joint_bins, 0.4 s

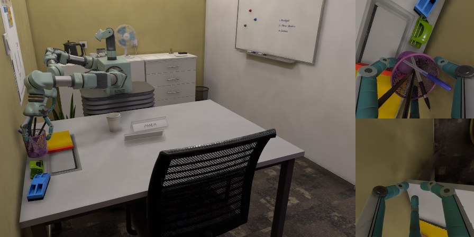R joints 109 -7 -102 93 107 -87 -12, 487 158 64, 42 11 -90, -72 64 -26, 29, tips 0 -23 146, 19 11 146, -20 12 146. L joints 118 65 -115 56 -126 101 12, 516 682 115, 18 27 -95, 56 76 32, 87, tips 0 53 147, 43 -26 147, -44 -26 147. Torso joints 154. Base. Camera 408 1947 625, -38 -85 -36, -91 41 0

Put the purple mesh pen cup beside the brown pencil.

128 128 128 128 128 128 128 53 128 128 128 128 128 128 128 128 128 117 132 132 135 131 117 138 129 128 128 128 128 128 128 128 128 128 128 128 128 128
